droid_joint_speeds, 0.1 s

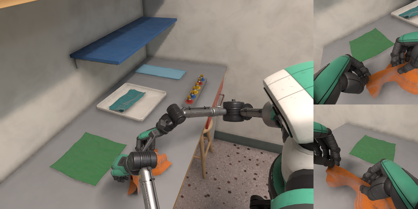R joints 70 32 -53 103 48 -71 64, 596 -8 87, -3 46 -89, 100 3 -2, 3, tips 15 38 124, 21 56 125, 4 56 125, -13 56 122, -28 58 109. L joints 77 43 -54 107 55 -75 55, 598 91 114, -1 -29 -96, -100 7 -1, 0, tips 15 -52 119, 22 -59 125, 4 -56 125, -12 -52 122, -28 -54 109. Torso joints 151. Base. Camera 277 526 760, 35 -75 -56, -92 -40 -5

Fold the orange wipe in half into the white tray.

[-0.07, 0.10, 0.03, 0.02, 0.03, 0.07, -0.06, 0.96, 0.000, 0.000, 0.000, 0.000, 0.000, 0.000, 0.000, 0.000, 0.000, 0.000, 0.000, 0.000, 0.000, 0.000, 0.000, 0.00, 0.00, 0.00, 0.00, 0.00, 0.00, 0.00, 1.00, 0.000, 0.000, 0.000, 0.000, 0.000, 0.000, 0.000, 0.000, 0.000, 0.000, 0.000, 0.000, 0.000, 0.000, 0.000, 0.000, 0.000, 0.000, 0.00]
